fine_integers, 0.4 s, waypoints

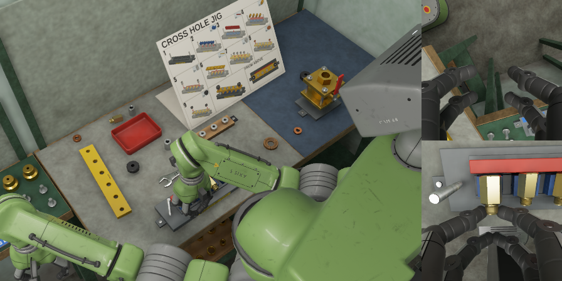R 436 100 69, 0 -1 -100, 0 -100 1, 10, tips 19 -12 146, 18 13 146, -18 6 146, -18 -4 146. L 477 486 134, 0 0 -100, 40 92 0, 35, tips 18 26 147, 18 -25 146, -18 -26 146, -18 25 146. Base. Camera -101 474 1210, 48 -38 -79, -62 -79 1
43568,9960,6914,31339,-1,40,956,1879,-1214,14607,1842,1342,14600,-1842,600,14566,-1842,-434,14590,47655,48648,13380,-6354,-30745,22,3540,1820,2600,14662,1842,-2540,14629,-1842,-2552,14626,-1842,2472,14613,0,0,0

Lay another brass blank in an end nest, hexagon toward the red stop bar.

43591,10123,6738,31460,3,-8,0,1888,40,14070,1842,-801,13606,-1842,-1331,13480,-1842,1596,13447,47626,48676,13372,-6352,-30746,28,3514,1820,2608,14661,1842,-2605,14626,-1842,-2530,14626,-1842,2502,14621,6,14,-1
